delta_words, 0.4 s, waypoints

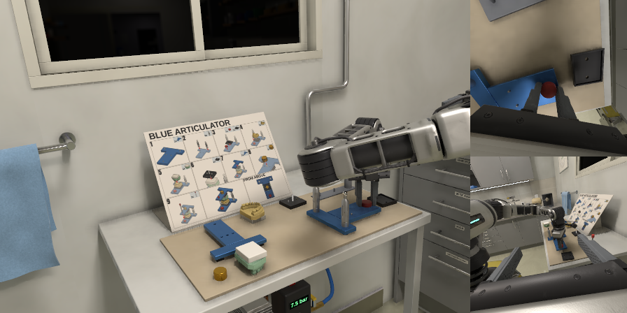R 633 205 1031, -91 15 -38, -39 -6 92, 110. L 338 437 962, 1 100 0, 100 -1 -3, 29. Base. Camera 474, -2 28 96, 100 8 0

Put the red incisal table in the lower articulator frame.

R right 0 L tipaway 0 open 12 B500500500
